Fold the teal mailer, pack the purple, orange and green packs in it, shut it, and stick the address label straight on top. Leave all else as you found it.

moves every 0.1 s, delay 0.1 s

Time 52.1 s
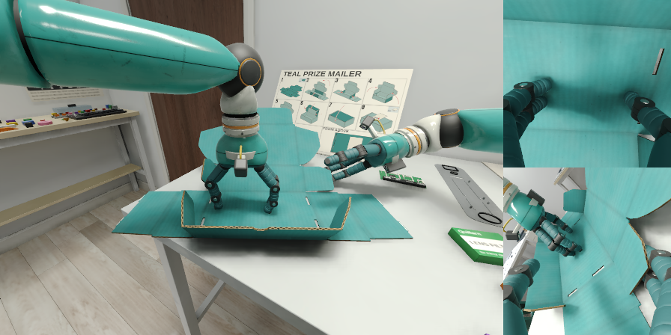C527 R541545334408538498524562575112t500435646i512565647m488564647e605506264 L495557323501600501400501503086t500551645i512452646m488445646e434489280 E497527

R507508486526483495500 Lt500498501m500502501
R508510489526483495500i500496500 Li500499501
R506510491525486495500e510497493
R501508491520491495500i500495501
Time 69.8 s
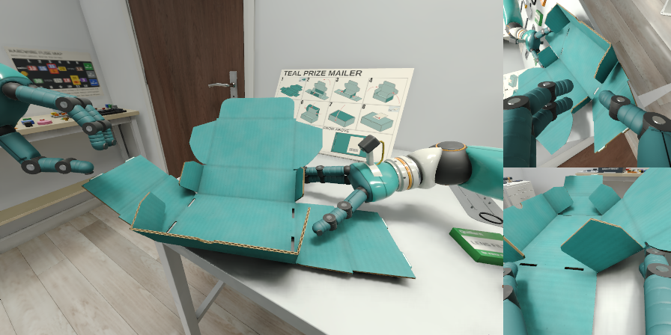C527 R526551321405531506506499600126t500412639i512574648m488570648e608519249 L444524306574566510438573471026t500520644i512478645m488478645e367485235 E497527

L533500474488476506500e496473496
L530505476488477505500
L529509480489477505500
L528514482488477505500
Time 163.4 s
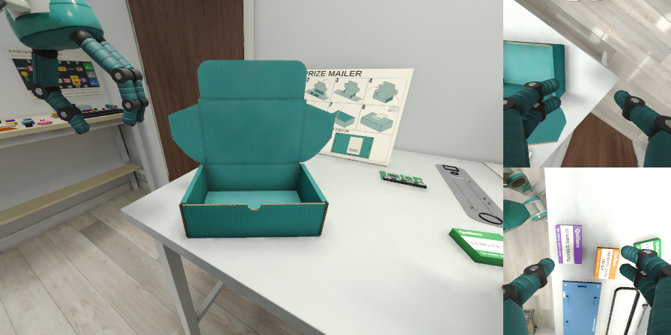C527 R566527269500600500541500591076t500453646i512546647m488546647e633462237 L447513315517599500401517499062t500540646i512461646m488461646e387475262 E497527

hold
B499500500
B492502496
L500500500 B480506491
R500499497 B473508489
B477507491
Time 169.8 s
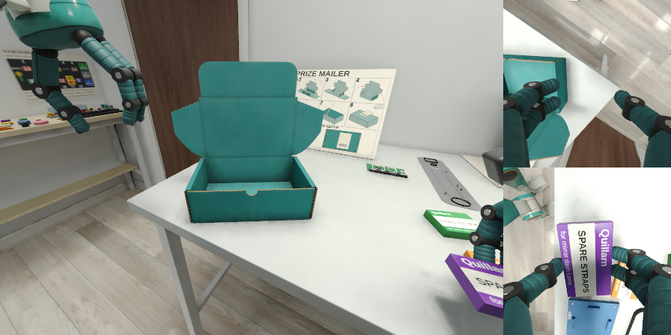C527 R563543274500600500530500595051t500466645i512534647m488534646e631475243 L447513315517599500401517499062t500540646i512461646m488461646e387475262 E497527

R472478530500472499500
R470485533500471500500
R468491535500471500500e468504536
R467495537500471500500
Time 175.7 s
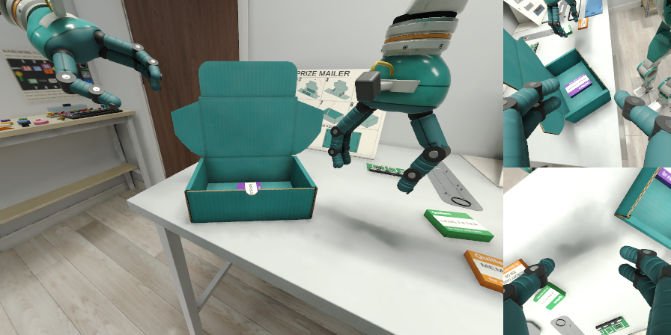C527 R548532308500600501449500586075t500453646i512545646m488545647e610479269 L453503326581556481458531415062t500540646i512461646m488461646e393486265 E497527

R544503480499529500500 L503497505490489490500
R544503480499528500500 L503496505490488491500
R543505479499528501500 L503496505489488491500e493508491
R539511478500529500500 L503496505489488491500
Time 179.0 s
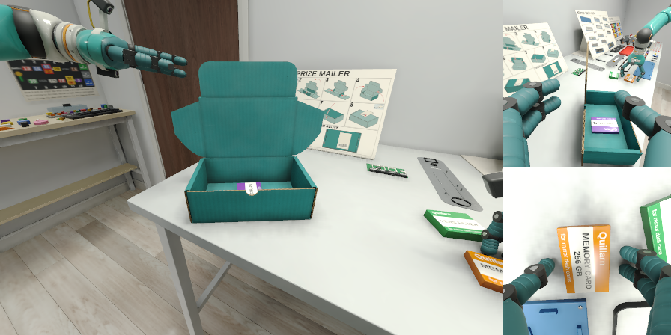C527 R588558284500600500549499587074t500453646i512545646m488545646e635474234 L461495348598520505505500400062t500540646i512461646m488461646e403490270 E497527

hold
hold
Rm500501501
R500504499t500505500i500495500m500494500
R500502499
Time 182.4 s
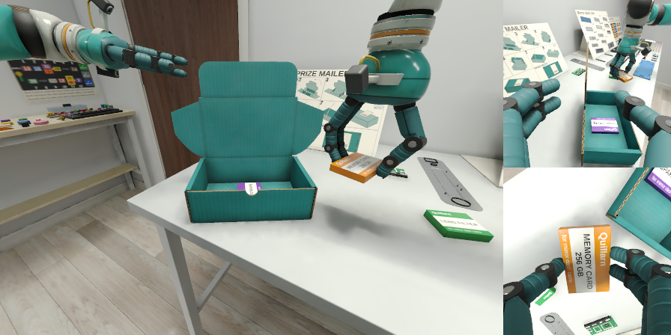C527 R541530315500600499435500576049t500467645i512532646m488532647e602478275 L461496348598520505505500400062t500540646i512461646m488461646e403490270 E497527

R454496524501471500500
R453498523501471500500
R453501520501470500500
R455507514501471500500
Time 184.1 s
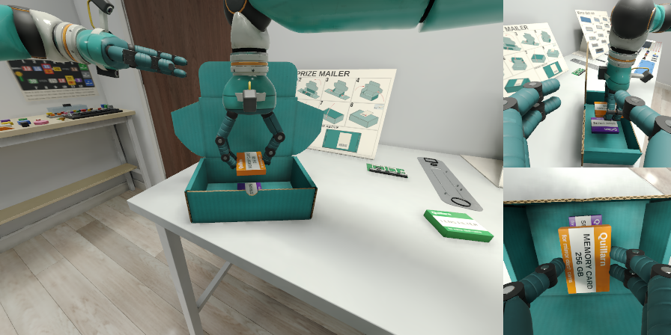C527 R499538331500600500400500495049t500467645i512532646m488532647e558481287 L461496348598520505505500400062t500540646i512461646m488461646e403490270 E497527

R499523501e497510498
R500518501
R500518500
R500516500
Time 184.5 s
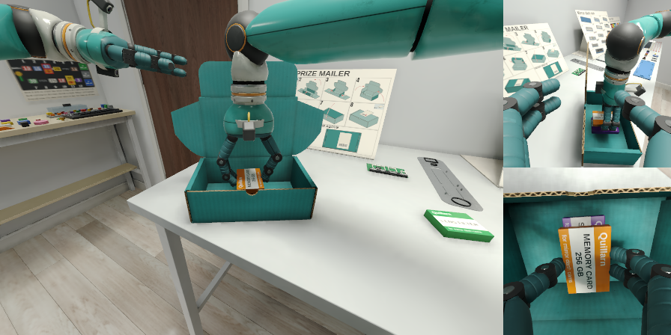C527 R499548332500600500400500495049t500467645i512532646m488532647e557485286 L461495348598520505505500400062t500540646i512461646m488461646e403490270 E497527

R500513500
R500509500500499500500
R500504500
hold
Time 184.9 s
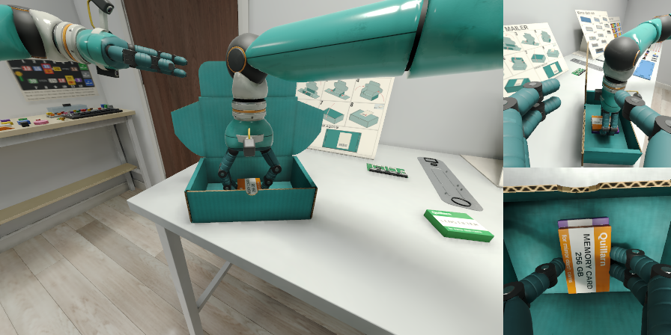C527 R499554332500600500400500495048t500467645i512532646m488532647e556488286 L461495348598520505505500400062t500540646i512461646m488461646e403490270 E497527

hold
Rt500508498i500493499m500493498
Rt500503500i500498500m500498500
Rt500499500i500501500m500501500
Rt500498500i500502500m500502500
R500501500t500497500i500503500m500503500
Rt500496500i500504500m500504500
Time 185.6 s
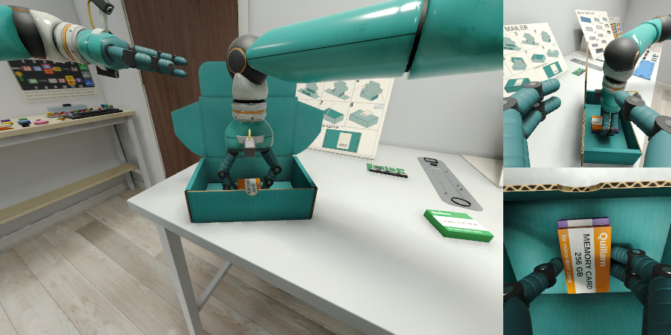C527 R499554332500600500400500494052t500465646i512534646m488534647e556488286 L461496348598520505505500400062t500540646i512461646m488461646e403490270 E497527

Rt500489500i500512500m500511500
Rm500511500
hold
hold
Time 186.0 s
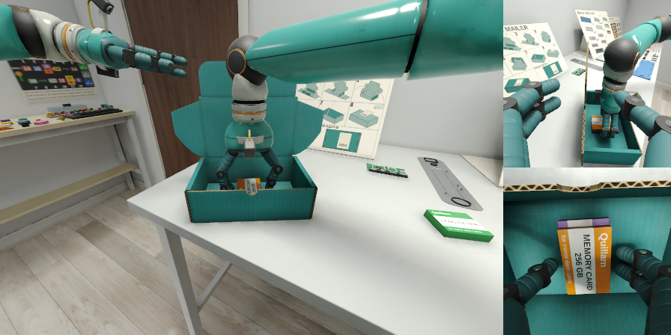C527 R499554332500600500400500494070t500456646i512543647m488543647e556488286 L461495348598520505505500400062t500540646i512461646m488461646e403490270 E497527

R500499500
R500492500
R500482499
R500469499
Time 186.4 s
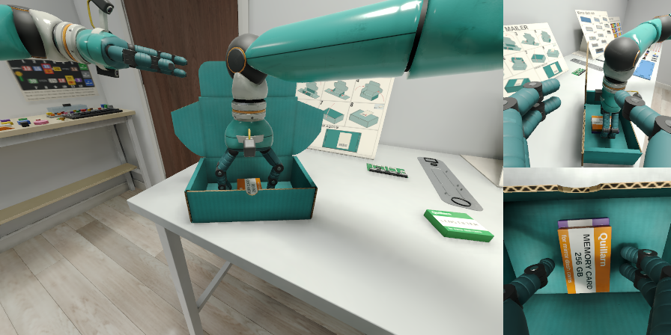C527 R499553332500600500400500494076t500453646i512546646m488546647e556488286 L461495348598520505505500400062t500540646i512461646m488461646e403490270 E497527

R501460498
R505456497500502500500
R510460496500505500500
R523472494499512500500
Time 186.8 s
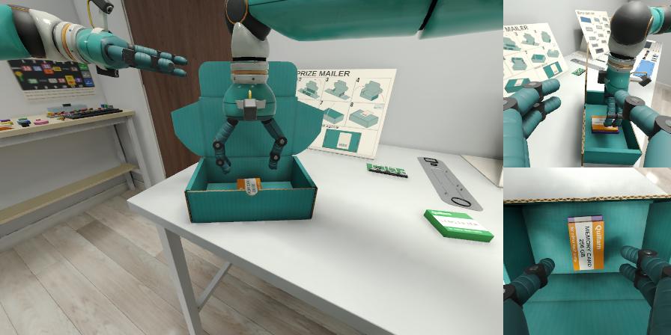C527 R500537331500600500400500495076t500453646i512546646m488546647e560480287 L461495348598520505505500400062t500540646i512461646m488461646e403490270 E497527

R537486492499518500500e539494497
R547497490500523500500e548498493
R551500488500525500500
R553501488499526500500
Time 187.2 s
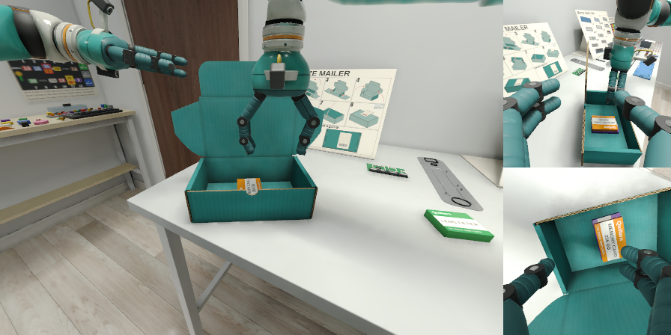C527 R514529327500600501402500520076t500453646i512546646m488546647e575477286 L461496348598520505505500400062t500540646i512461646m488461646e403490270 E497527

R553501488499526501500
R552501488499525501500
R552501488499526500500
R552501488499526499500
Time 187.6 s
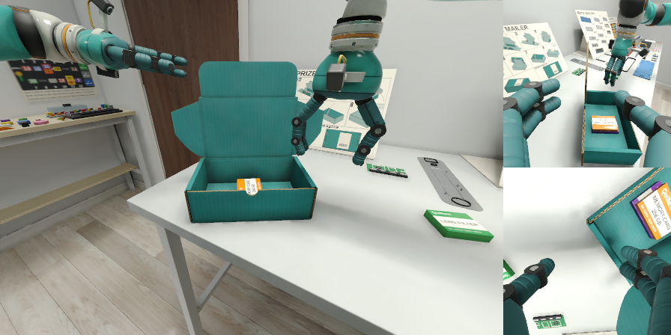C527 R537529322499600500417499555076t500453646i512546646m488546647e596478278 L461496348598520505505500400062t500540646i512461646m488461646e403490270 E497527

R553501488500526500500
R552501488500525500500e538491470
R552502488499525500500e534489469
R552502489499526500500
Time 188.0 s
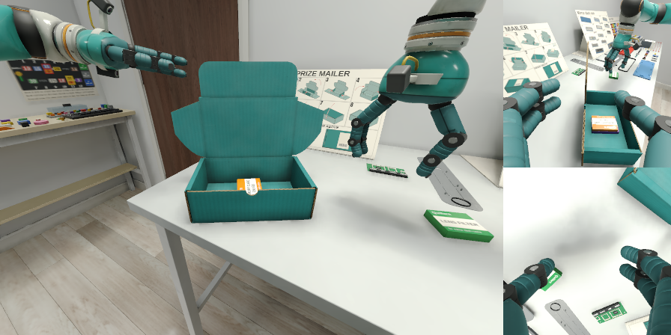C527 R559530316500600501444499583076t500453646i512546646m488546647e614476265 L461496348598520505505500400062t500540646i512461646m488461646e403490270 E497527

R552502489500526500500
R550508489500526500500
R544515491499527500500
R530526495499525500500
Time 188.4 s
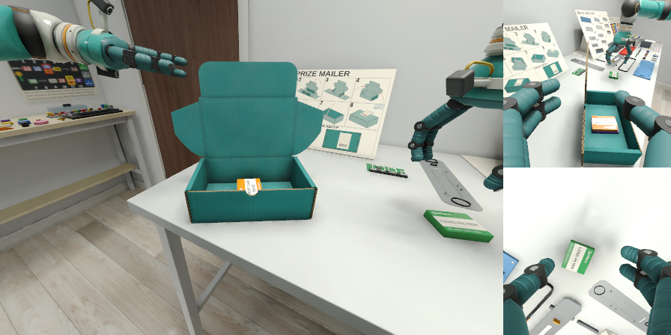C527 R582531311500600501481499598076t500453646i512546646m488546647e626472251 L461496348598520505505500400062t500540646i512461646m488461646e403490270 E497527

R517534498500522500500
R509530499500516500500
R505519500500510500500
R502509500
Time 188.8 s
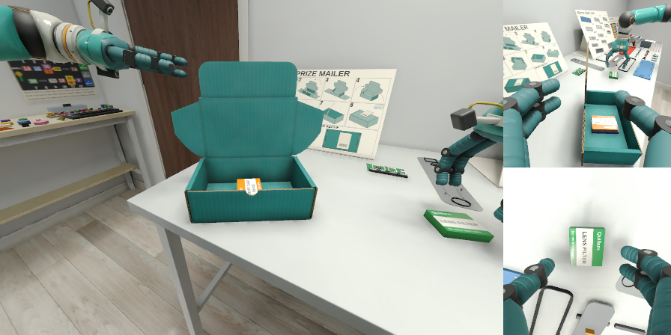C527 R591544309500600500513500599076t500453646i512546646m488546647e629475246 L461496348598520505505500400062t500540646i512461646m488461646e403490270 E497527

hold
hold
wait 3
R499499500
hold
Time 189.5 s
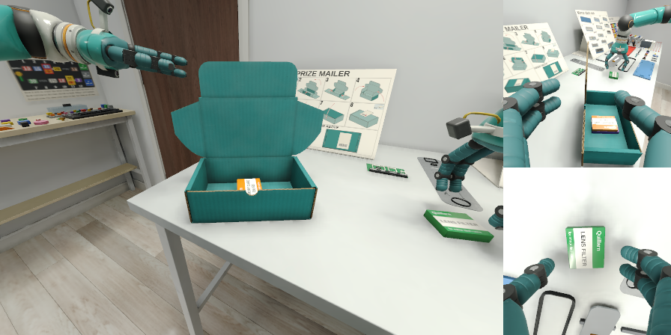C527 R592546309500600500517500599076t500453646i512546646m488546647e629476246 L461496348598520505505500400062t500540646i512461646m488461646e403490270 E497527

hold
hold
R500506501
R500512500
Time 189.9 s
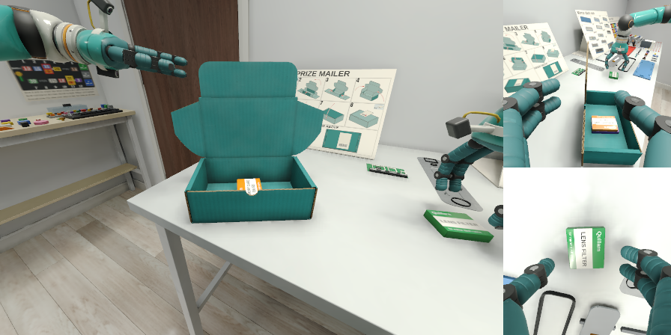C527 R591546309500600500517500599076t500453646i512546646m488546647e629476246 L461496348598520505505500400062t500540646i512461646m488461646e403490270 E497527

R500517500
R500518500
R500518500e498505502
R500517500
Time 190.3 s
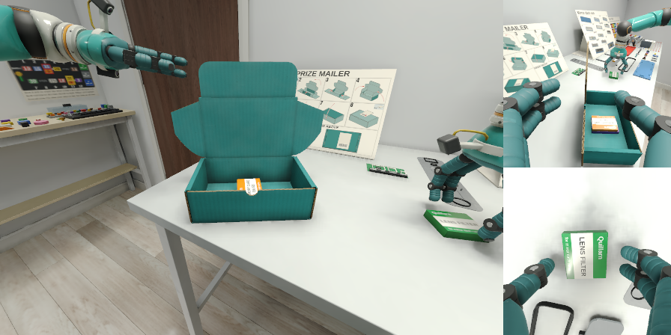C527 R591553309500600500517500599076t500453646i512546646m488546647e628479247 L461496348598520505505500400062t500540646i512461646m488461646e403490270 E497527

R500514500
R500512499
R500506500
hold
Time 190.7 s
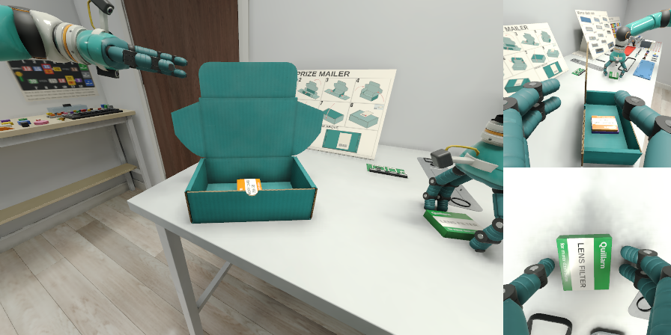C527 R592558310500600500517500599076t500453646i512546646m488546646e628482247 L461496348598520505505500400062t500540646i512461646m488461646e403490270 E497527

hold
Rt500499500
Rt500504500i500496500m500496500
R500503499t500505500i500495500m500495500
R500501499
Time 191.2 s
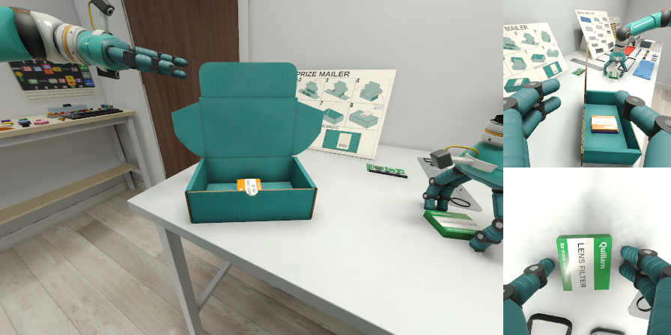C527 R592558310500600500517500599075t500453645i512545646m488545646e628482247 L461496348598520505505500400062t500540646i512461646m488461646e403490270 E497527

Rt500505500i500495500m500494500
Rt500505500i500495500m500495500
R500501500t500505500i500495500m500495500
Rt500505500i500495500m500495500
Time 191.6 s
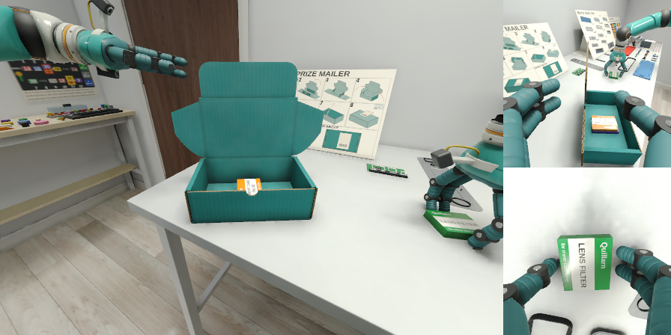C527 R591558309500600500517500599065t500458645i512540646m488540646e628481247 L461496348598520505505500400062t500540646i512461646m488461646e403490270 E497527

Rt500505500i500495500m500495500
Rt500505500i500495500m500495500
Rt500505500i500495500m500495500
Rt500505500i500495500m500495500
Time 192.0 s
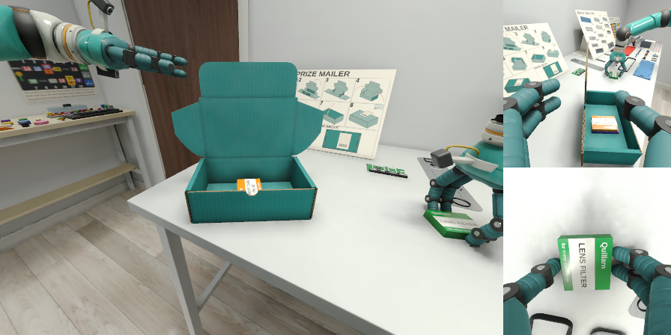C527 R591558309500600500517500599056t500462645i512535646m488536646e628482247 L461496348598520505505500400062t500540646i512461646m488461646e403490270 E497527

Rt500501500i500500501
R501500500m500500501
R501498500t500505499i500497500m500498500
R500494500t500510498i500493499m500494499
R500487501t500512498i500491498m500491498
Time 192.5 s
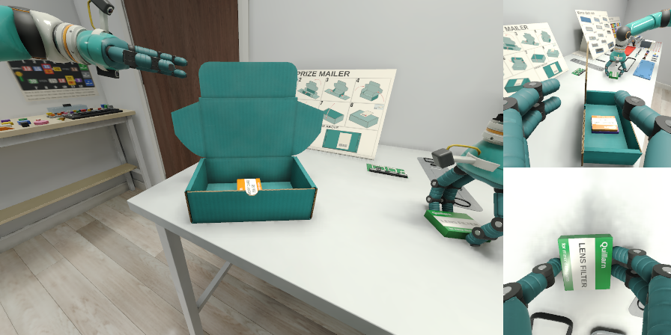C527 R592557309500600500517500599053t500464645i512534647m488534647e628481247 L461496348598520505505500400062t500540646i512461646m488461646e403490270 E497527

R500481501i500491498
R498470500500495500500t500511498i500490498m500491499
R496460500500490500500
R491454501500483499500
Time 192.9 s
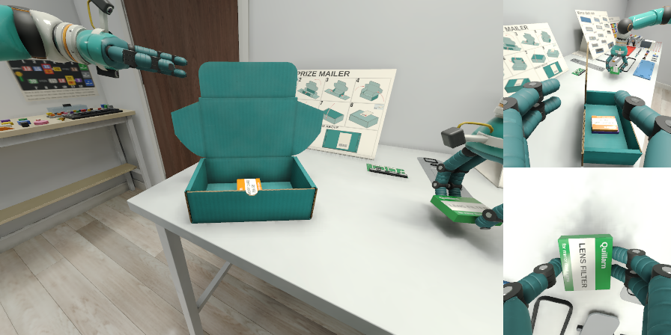C527 R591547309500600500512500599051t500465645i512533646m488533646e629477247 L461496348598520505505500400062t500540646i512461646m488461646e403490270 E497527

R483457502500477499500
R470468506500474500500
R458481510499474500500
R452491512499474500500
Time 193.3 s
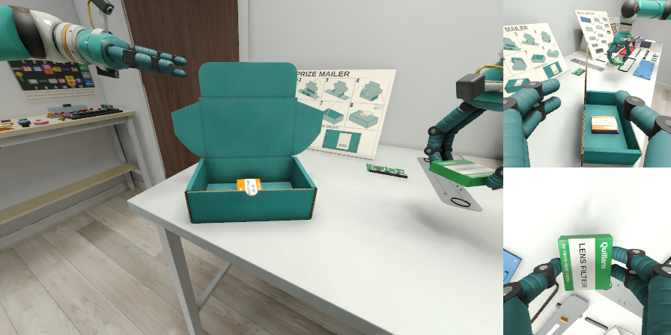C527 R581531311500600500478500598051t500465645i512533646m488533646e627472250 L461496348598520505505500400062t500540646i512461646m488461646e403490270 E497527

R450496513500475500500
R449498513500476500500e469506533
R449498513500476500500
R449498513501476500500
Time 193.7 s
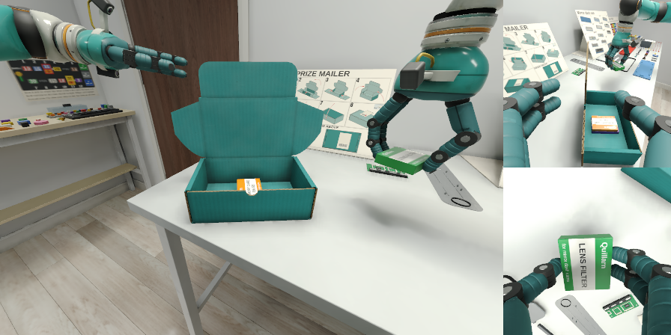C527 R559529317500600500443500582051t500465645i512533646m488533646e615475265 L461496348598520505505500400062t500540646i512461646m488461646e403490270 E497527

R449498513501476500500
R449497513500476500500
R450497513500477500500
R450498513501476500500
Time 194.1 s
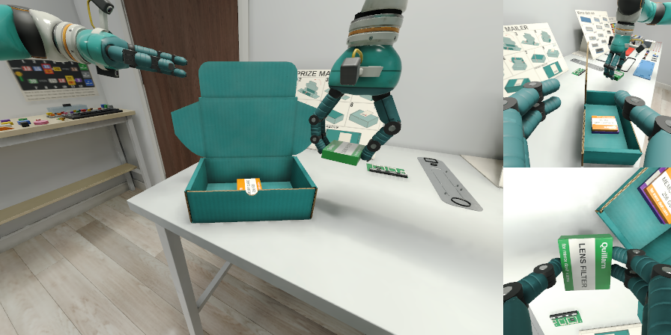C527 R537528323500600500418500557051t500465645i512533646m488533646e598477277 L461495348598520505505500400062t500540646i512461646m488461646e403490270 E497527

R450499513501476500500
R449502512500476500500
R450506510500476500500
R454511506501477500500
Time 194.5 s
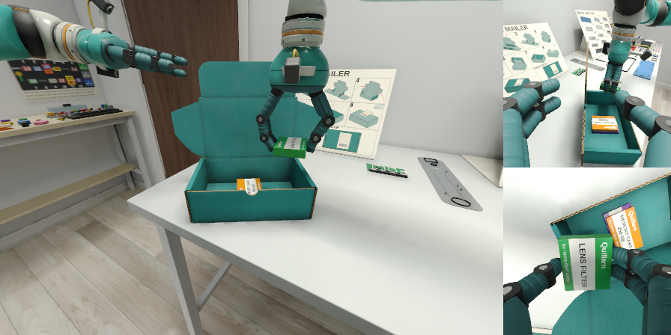C527 R515528329500600499403500524051t500465645i512533646m488533646e577477285 L461496348598520505505500400062t500540646i512461646m488461646e403490270 E497527

R461514504501480500500
R472512502501485501500
R483508501501491501500
R492504501500496500500
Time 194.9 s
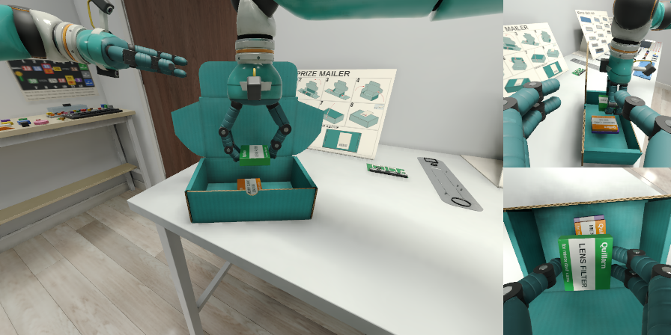C527 R500533331500600500400500497051t500465645i512533646m488533646e561479287 L461496348598520505505500400062t500540646i512461646m488461646e403490270 E497527

R498501500500499500500
R500500500
hold
R500501500e500497500
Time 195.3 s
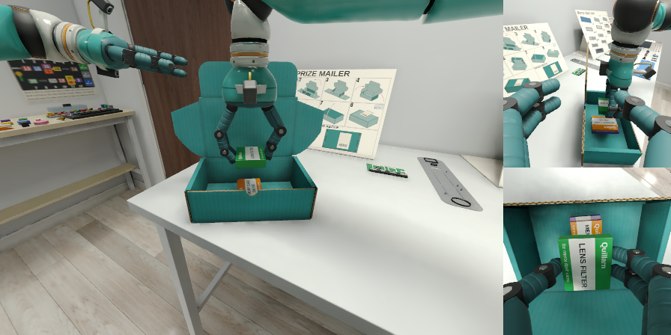C527 R499534331500600500400500495051t500465645i512533646m488533646e559479287 L461496348598520505505500400062t500540646i512461646m488461646e403490270 E497527

R499508501e499500500
R499515502
R499523502500499500500
R500524502
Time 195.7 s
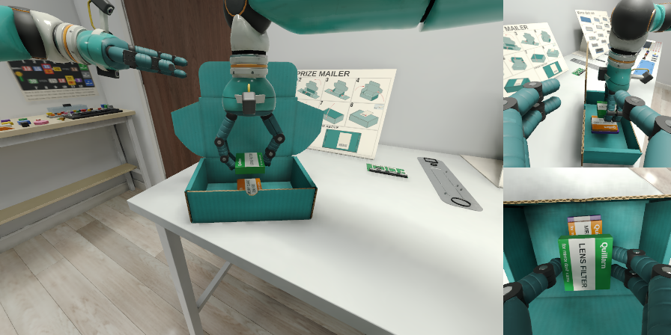C527 R499538331500600500400500495051t500465645i512533646m488533646e559480287 L461496348598520505505500400062t500540646i512461646m488461646e403490270 E497527

R500523501
R500521500
R499518500
R500514500
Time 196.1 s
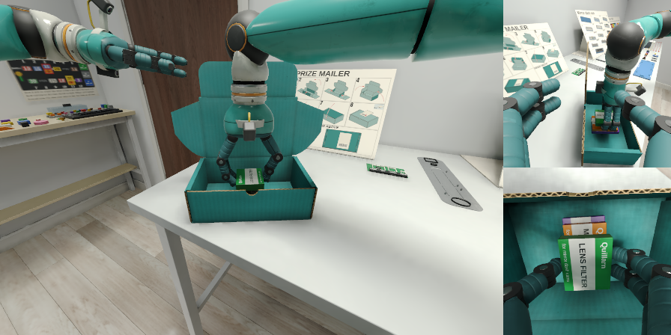C527 R499548332500600500400500494051t500465645i512533646m488533646e557485286 L461496348598520505505500400062t500540646i512461646m488461646e403490270 E497527

R500508500
hold
hold
hold
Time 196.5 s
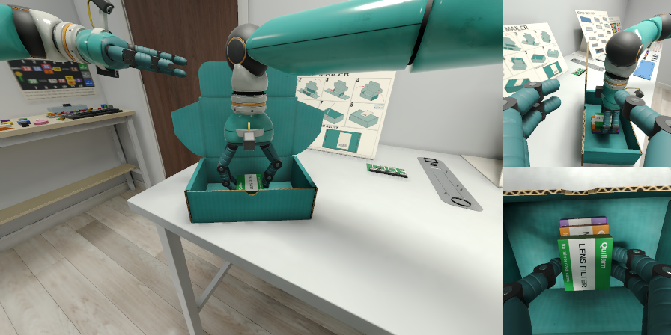C527 R499551332500600500400500495051t500465645i512533646m488533646e557487286 L461495348598520505505500400062t500540646i512461646m488461646e403490270 E497527

Rt500506499i500496499m500496499 L501500501
R500499500t500501500i500500501m500500501 L501500501499501500500
R500492500t500498500i500502500m500502500 L501500501
R500482499t500497500i500503500m500503500
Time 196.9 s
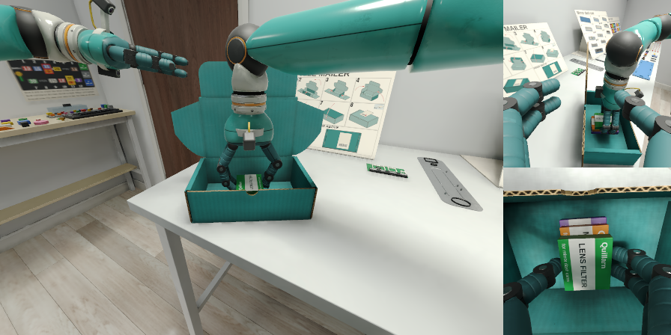C527 R499550332500600500400500495053t500464645i512534647m488534647e557487286 L461495348598520504505499400062t500540646i512461646m488461646e403490271 E497527

R501469498t500496500i500503500m500503500
R502459498t500494500i500506500m500507500
R507455498501496501500i500506500
R514459499502490503500e523478502
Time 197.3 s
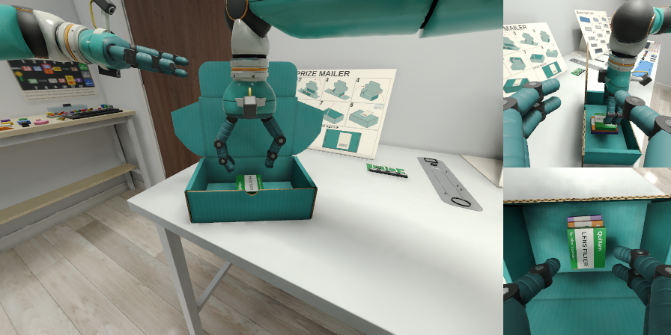C527 R499536331499600501400500494063t500459645i512539647m488539647e559481287 L461495348598520504505499400062t500540646i512461646m488461646e404489271 E497527

R524469501504482505500
R532478503506476506500
R535483504506474507500
R535483504506473508500
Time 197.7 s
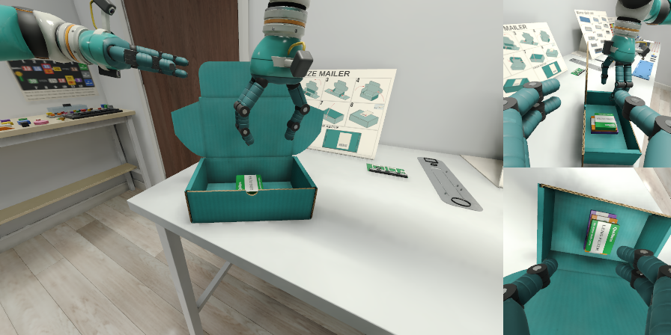C527 R510523332491599507406494465068t500457645i512542647m488541647e574475286 L461496348598520504505499400062t500540646i512461646m488461646e404489271 E497527

R535484504506473508500
R535485504507473507500
R534484505507473507500
R534484507507473507500
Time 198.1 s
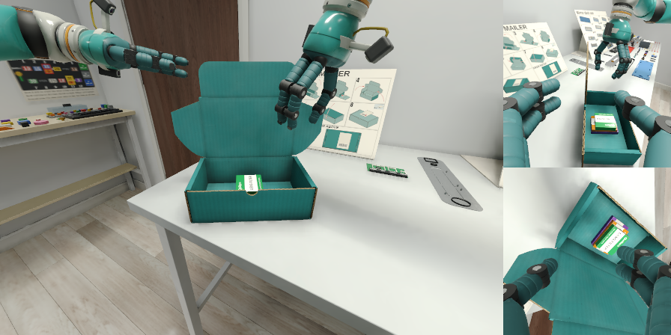C527 R525516333476596510429489430068t500457645i512542647m488542647e592474280 L461496348598520504505499400062t500540646i512461646m488461646e404489271 E497527

R533485511506473507500
R531486514506473507500
R529485518507473507500
R527486521507473507500
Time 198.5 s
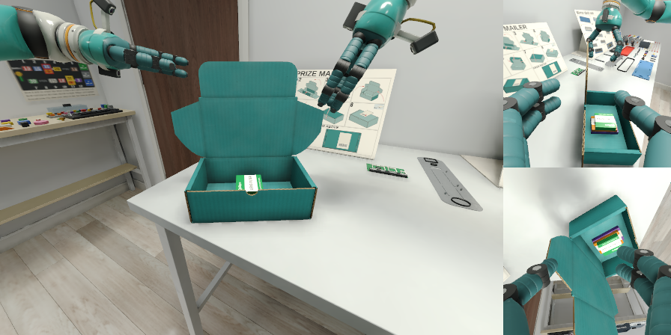C527 R539509338462592506464491407068t500457645i512542647m488542647e601474275 L461496348598520504505499400062t500540646i512461646m488461646e404489271 E497527

R524487522507474507500
R519491521506477506500
R505501518504484504500
R491511515502491502500
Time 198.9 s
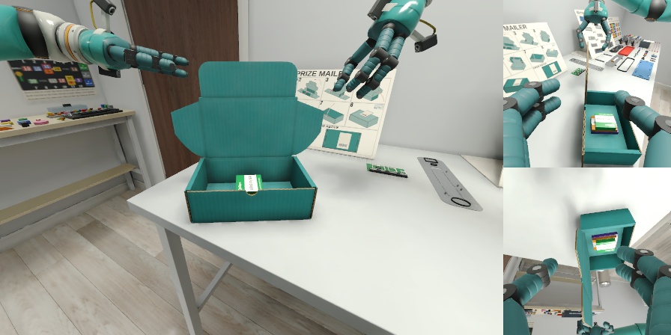C527 R548504347451587499499498400068t500457645i512542647m488542647e597473278 L461496348598521504505499400062t500540646i512461646m488461646e404489271 E497527

R485514511501496500500
R486512507
R492507504
hold
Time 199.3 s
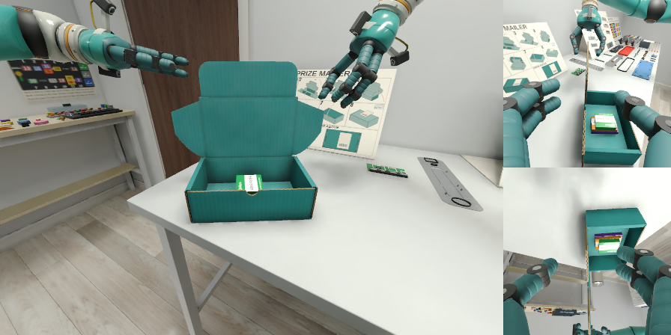C527 R542509351450587497505499400068t500457645i512542647m488542647e589474282 L461496348598520504505499400062t500540646i512461646m488461646e404489271 E497527

hold
hold
R497505500t500504500i500496500m500496500 L505501500t500496500i500504500m500504500
R494510499t500505500i500495500m500495500 L511502500t500495500i500505500m500505500
R491515498t500505500i500495500m500495500 L517504501501500500500t500495500i500505500
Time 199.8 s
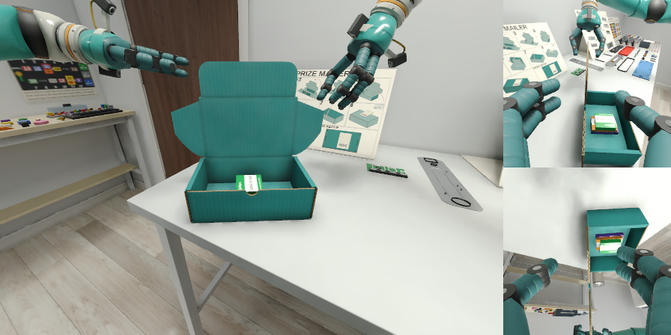C527 R542510351450587497504499400067t500458645i512541647m488541647e588474282 L462496348598520504505499400061t500540646i512462646m488462646e404490271 E497527

R489518499t500505500i500495500m500495500 L521504501t500495500i500505500m500505500
R488520499t500505500i500495500m500495500 L523504501501500501500t500495500i500505500m500505500
R488519499t500505500i500495500m500495500e499508500 L522504501501500501500t500495500i500505500m500505500
R490516499t500505500i500495500m500495500e499506500 L518503500501500500500t500495500i500505500m500505500e504502501
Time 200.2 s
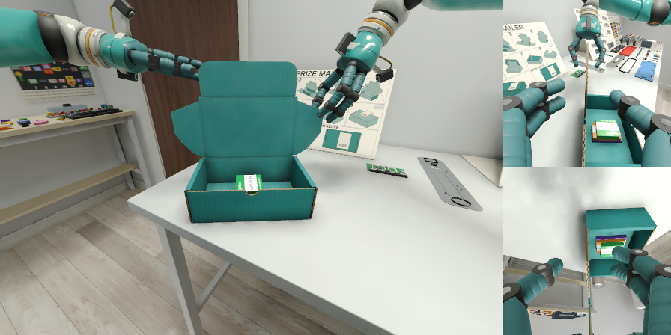C527 R537518351450587497504499400054t500464645i512535647m488535647e587479282 L471497349598521505505500400049t500534646i512468647m488468646e407492272 E497527

R493511499t500505500i500495500m500495500e498505499 L513503500t500495500i500505500m500505500e503500501
R496505499t500505500i500495500m500495500 Lt500494500i500505500m500505500
Rt500505500i500495500m500495500 L502501500t500494500i500505500m500505500
Rt500505500i500495500m500494500 Lt500494500i500505500m500504500
